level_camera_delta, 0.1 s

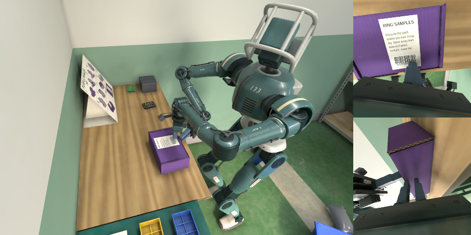R 73 774 779, -64 11 -76, 12 99 4, 13. L 36 746 765, -8 100 5, 0 -5 100, 0. Base. Camera 832, 4 63 77, 100 -6 0

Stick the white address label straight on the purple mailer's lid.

R500500500 L501486500500500500500 B500500500
